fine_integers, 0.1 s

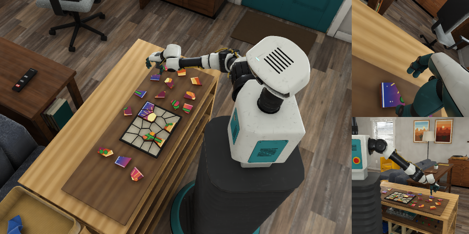R 351 -663 77, 4 -2 -100, 79 -61 4, 64, tips 15 7 125, 23 86 125, 7 86 125, -10 40 66, -21 39 60. Base. Camera 299 522 1428, -3 -54 -84, -100 4 2
35062,-66298,7665,27841,13735,377,6411,1510,699,12450,2336,8631,12546,661,8590,12479,-963,3999,6578,-2128,3930,5977,0,0,0

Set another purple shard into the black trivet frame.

31469,-69683,7462,29351,10401,234,6437,1517,709,12453,2335,8645,12545,663,8594,12475,-966,3991,6569,-2072,3938,5907,-6,-13,-1
